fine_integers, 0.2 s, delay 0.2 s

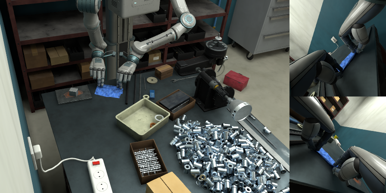R 320 -378 23, 38 -26 -89, 79 -40 46, 0, tips 17 42 122, 23 57 122, 6 51 123, -8 29 66, -17 31 58. L 384 -301 20, 26 -38 -89, -43 78 -46, 0, tips 15 -41 122, 23 -52 120, 6 -51 123, -8 -29 66, -17 -30 58. Camera 1434 -964 932, -62 49 -62, 58 81 6
32016,-37751,2254,23018,13916,2725,0,1727,4191,12150,2297,5694,12169,633,5135,12327,-818,2910,6585,-1744,3105,5795,38440,-30104,2027,-7496,28052,-6630,0,1543,-4060,12241,2349,-5232,12046,584,-5141,12315,-829,-2871,6611,-1738,-3050,5819

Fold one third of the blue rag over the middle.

32023,-37752,2261,23012,13916,2725,1460,1495,3282,12154,2388,6135,12255,616,6228,12244,-822,3124,7749,-1756,3234,6786,38472,-30081,2055,-7492,28048,-6635,1493,1543,-3260,12241,2349,-6232,12346,584,-6241,12315,-905,-3180,7747,-1738,-3250,7019
